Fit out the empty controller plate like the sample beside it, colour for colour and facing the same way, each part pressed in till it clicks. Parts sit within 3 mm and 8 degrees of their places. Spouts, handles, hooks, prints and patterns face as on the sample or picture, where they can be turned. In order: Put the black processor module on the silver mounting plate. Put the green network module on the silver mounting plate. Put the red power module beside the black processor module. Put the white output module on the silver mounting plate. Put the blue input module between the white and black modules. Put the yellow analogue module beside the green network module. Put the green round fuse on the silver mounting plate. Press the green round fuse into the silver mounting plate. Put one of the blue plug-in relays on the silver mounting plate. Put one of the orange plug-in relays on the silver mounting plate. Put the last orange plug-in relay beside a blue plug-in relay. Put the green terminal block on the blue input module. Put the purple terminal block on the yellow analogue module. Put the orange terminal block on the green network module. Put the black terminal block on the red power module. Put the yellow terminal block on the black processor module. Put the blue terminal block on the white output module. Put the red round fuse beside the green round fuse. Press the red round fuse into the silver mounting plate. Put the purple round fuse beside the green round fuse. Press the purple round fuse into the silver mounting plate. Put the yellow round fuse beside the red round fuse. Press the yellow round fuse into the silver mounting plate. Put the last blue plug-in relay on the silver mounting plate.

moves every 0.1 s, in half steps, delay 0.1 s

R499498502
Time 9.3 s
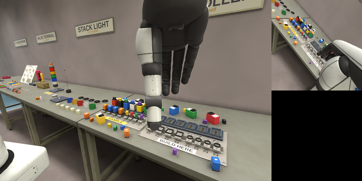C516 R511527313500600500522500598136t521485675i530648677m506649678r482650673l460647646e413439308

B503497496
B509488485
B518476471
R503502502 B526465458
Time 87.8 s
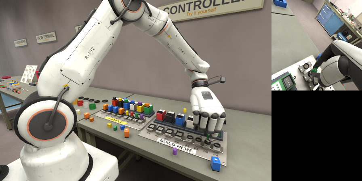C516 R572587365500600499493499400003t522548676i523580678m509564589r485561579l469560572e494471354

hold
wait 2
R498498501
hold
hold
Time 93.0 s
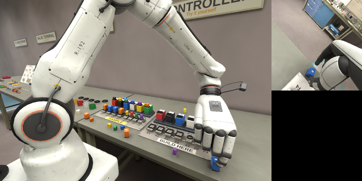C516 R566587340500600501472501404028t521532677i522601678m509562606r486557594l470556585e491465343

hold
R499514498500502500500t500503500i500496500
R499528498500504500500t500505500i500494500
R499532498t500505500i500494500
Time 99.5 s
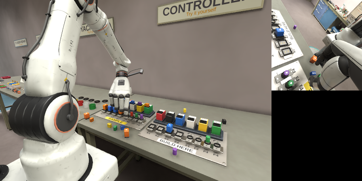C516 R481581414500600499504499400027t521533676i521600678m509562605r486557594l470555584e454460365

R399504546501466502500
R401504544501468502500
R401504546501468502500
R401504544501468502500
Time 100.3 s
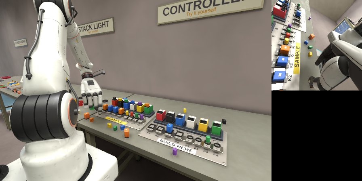C516 R436583435501600499553499415027t521533676i521600678m509562605r486557594l470555584e433467375

R415508539503472503500
R426512534503476503500
R451516523501484502500
R472516514501490502500
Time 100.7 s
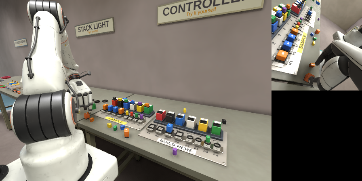C516 R420586442501600499567499426027t521533676i521600678m509562605r486557594l470555584e424472379

R490508506
hold
R502498499
hold
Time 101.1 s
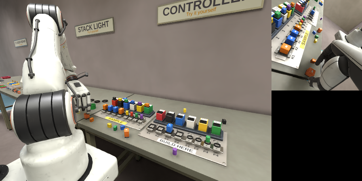C516 R419587443500600500568500427027t521533676i521600678m509562605r486557594l470555584e424473380

hold
hold
R502498499
R504498499
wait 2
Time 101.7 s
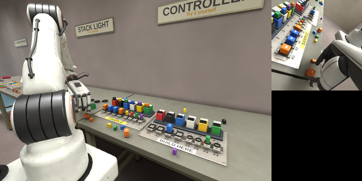C516 R419587443500600500568500427027t521533676i521600678m509562605r486557594l470555584e424472380

hold
R500510498500498500500t500504500i500497500
R500520498500496500500
R500524498t500504500i500496500
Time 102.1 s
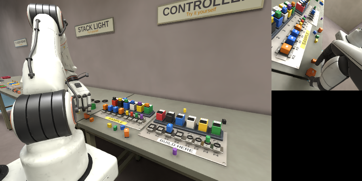C516 R419589443500600500569500428024t521535676i521599678m509562605r486557594l470555584e424473380

R500522498t500503500i500496500
R500518498t500503500
R501514496t500503500i500496500
R500508498t500503500i500496500
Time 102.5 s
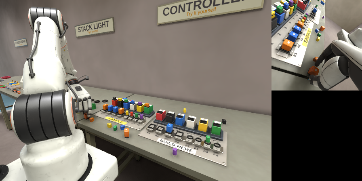C516 R419594443500600500570500428018t521539676i522595678m509562605r486557594l470555584e423475382

R500504498t500503500i500496500
Rt500503500i500496500
Rt500503500i500496500
Rt500503500i500496500
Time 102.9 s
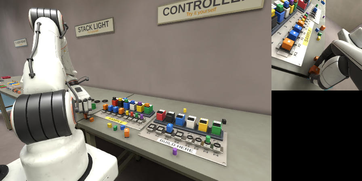C516 R419595443500600500570500428011t522543676i522590678m509562605r486557594l470555584e423475382

Rt500503500i500496500
Rt499503500i500496500
R502496499t499503500i500495500
R512476495t500504499i500495499r500500499
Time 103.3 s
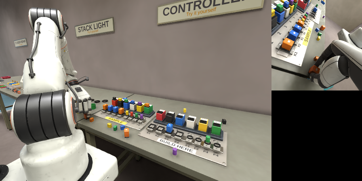C516 R419595443500600500570500428008t521545677i522587678m509562605r486557594l470555584e423475382

R523458489500498500500t502514496i502486495m500500496r500501496l500501497
R551454477500496500500t503523492i504478491r500500496l501501496
R580462466500496500500t503525492i504477491m500500495r500500496
R596478461500496500500t503526491i504476491m500500495r500500496l501501496
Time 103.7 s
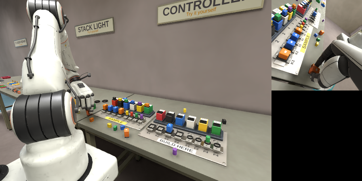C516 R430586439499600500571501430005t521547676i522584678m509562601r486557589l470556581e429467375

R599490458499496498500r500500496
R601498456499494498500m500500496r500501496l500501497
R601498456499494498500m500500496r500501496l500501497
R601496456499494498500
